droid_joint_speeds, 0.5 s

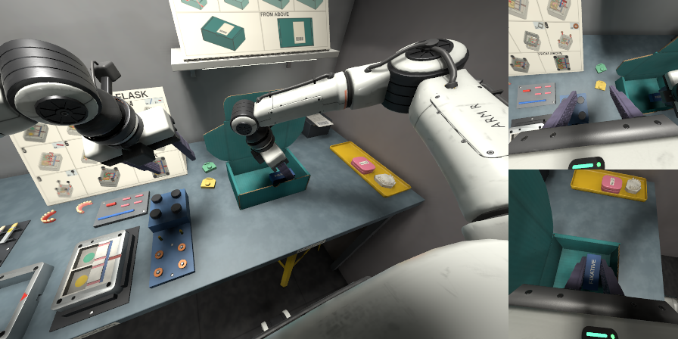R joints 106 30 -117 95 88 -99 153, 475 -283 854, -2 -53 -85, -100 4 0, 33. L joints 100 30 -85 109 75 -80 82, 516 34 974, 48 -21 -85, -5 -98 21, 80. Torso joints 280. Base. Head -22 44. Camera 146 -31 1253, 67 -27 -69, -38 -93 0

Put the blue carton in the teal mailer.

[-0.11, -0.02, -0.03, -0.03, -0.07, 0.07, 0.03, 0.62, 0.00, 0.00, 0.00, 0.00, 0.00, 0.00, 0.00, 0.38, 0.000, 0.000, 0.000, 0.000, 0.00, 0.00]
